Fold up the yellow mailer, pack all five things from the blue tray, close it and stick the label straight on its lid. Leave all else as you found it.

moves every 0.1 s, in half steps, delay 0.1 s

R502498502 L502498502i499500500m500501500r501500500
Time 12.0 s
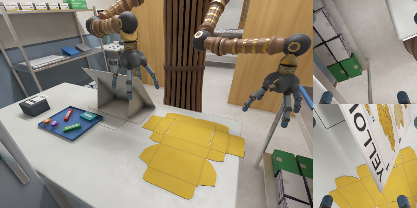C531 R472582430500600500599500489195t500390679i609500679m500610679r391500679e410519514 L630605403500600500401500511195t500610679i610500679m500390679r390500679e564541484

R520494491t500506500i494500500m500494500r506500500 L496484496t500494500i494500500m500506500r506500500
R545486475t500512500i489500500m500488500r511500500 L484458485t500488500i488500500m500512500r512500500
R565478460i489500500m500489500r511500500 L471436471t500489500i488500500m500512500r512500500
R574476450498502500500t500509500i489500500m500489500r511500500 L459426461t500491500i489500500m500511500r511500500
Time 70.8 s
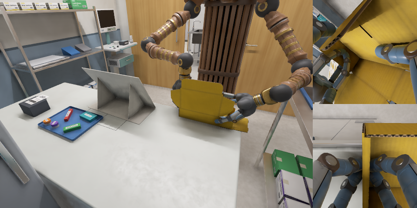C531 R537631454500600500531499405009t500485677i516504676m505514675r489495673e485555544 L584627431426557535551582475114t500537679i580506681m500403679r419503678e715584474

R506506502t500499499i501500499m500501499r499500499
R506496502t500498499i501500499m500501499r498500499
R506494502t500492500i507499501m498508501r491502502
R506492500t500483501i514497502m497515502r480504504
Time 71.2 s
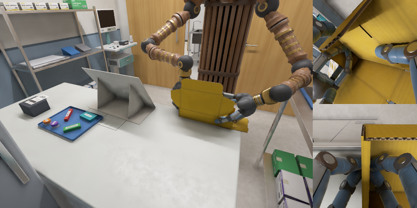C531 R538633454500600500531500405015t500482677i518504676m505517675r487495673e486556544 L584627431426557534552582475114t500537679i580506681m500403679r420502678e715584475

R504492500t500475501i520497502m496521503r471505505
R502494500t500480501i519497502m497520503r477503504
R502494500t500490501m498513502r487502502
R502494500m499507501
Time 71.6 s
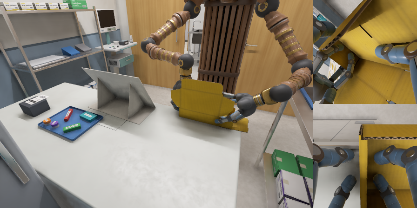C531 R538632454500600500531500405050t500462678i533501677m502532677r466499677e486555544 L584627431426557535552582475114t500537679i580506681m500403679r420502678e715584475

R502494500
R502494500
R502494500i501500500m499501500
R502494500
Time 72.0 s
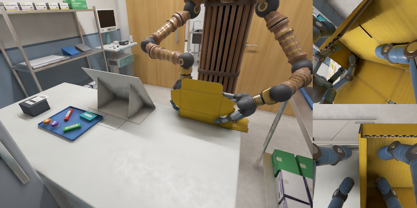C531 R538630454500600500531500405066t500457679i542500679m501542679r458500678e485555544 L584627431426557535552582475114t500537679i580506681m500403679r420502678e715584475

hold
hold
R502500500
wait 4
R502502500
hold
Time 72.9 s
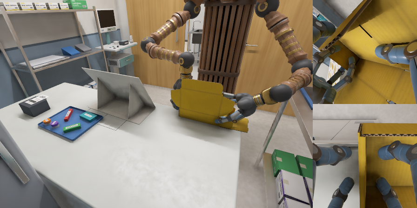C531 R539629454500600500531500405066t500457679i543500679m500543679r458500678e485555543 L584627431426557535552582475114t500537679i580506681m500403679r420502678e715584475

R502500500
hold
hold
R504484500e498486490
R506468498
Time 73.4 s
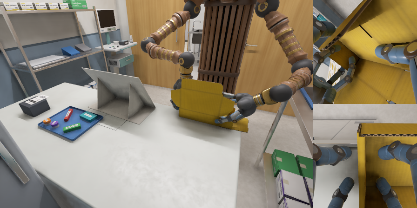C531 R539629454500600500531500405066t500457679i543500679m500543679r458500678e486555543 L584627431426557535552582475114t500537679i580506681m500403679r420502678e715584475

R506460496
R508460496
R508462498
R506466498
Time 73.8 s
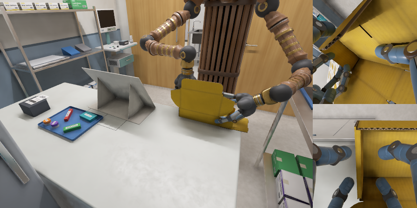C531 R540620453500600500531500405066t500457679i543500679m500543679r458500678e485551541 L584627431426557535552582475114t500537679i580506681m500403679r420502678e715584475

R502478498
hold
hold
hold
Rt500499500i502500500m500492501r497500500
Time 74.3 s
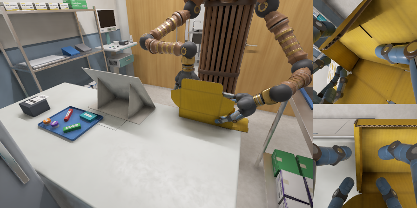C531 R541617453500600500531500405066t500457679i543500679m500543679r458500678e484549540 L584627431426557535552582475114t500537679i580506681m500403679r420502678e715584475

Rm500491500
Rm500483493
R502500500t500499500m500483493
Rm500483492
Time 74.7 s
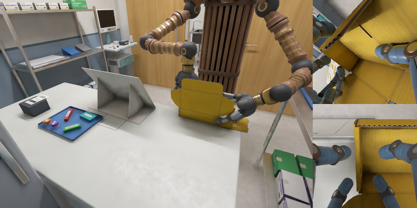C531 R541617453500600500531500405055t500456679i544500679m500530676r455500679e484549540 L584627431426557535552582475114t500537679i580506681m500403679r420502678e715584475

Rm500484491
Rm500484490
Rm500485489
Rm500486489
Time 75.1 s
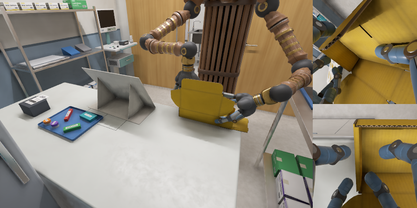C531 R541617453500600500531500405036t500455679i545500679m500511665r455500679e484549540 L584627431426557535552582475114t500537679i580506681m500403679r420502678e715584475

Rm500487488
Rm500487488
Rm500488487
Rm500489487
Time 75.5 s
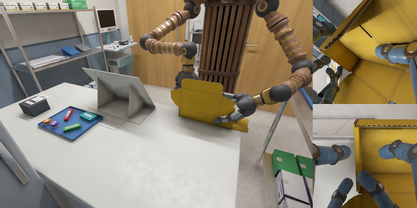C531 R541617453500600500531500405020t500455679i545500679m500495652r455500679e484549540 L584627431426557535552582475114t500537679i580506681m500403679r420502678e715584475

Rm500490486
Rm500491486
Rm500491485
Rm500492485
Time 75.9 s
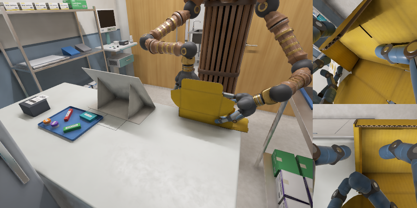C531 R541617453500600500531500405008t500455679i545500679m500483635r455500679e484549540 L584627431426557535552582475114t500537679i580506681m500403679r420502678e715584475

Rm500493485
Rm500495485
hold
R500504500500500502500
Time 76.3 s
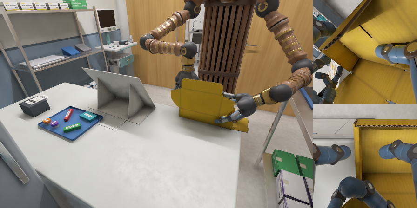C531 R541617453500600500531500405000t500455679i545500679m500475617r455500679e484549540 L584627431426557535552582475114t500537679i580506681m500403679r420502678e715584475

R500522500502500504500
R500542500504500506500
R494548502506500512500e515504482
R488542506509500518500e515494474
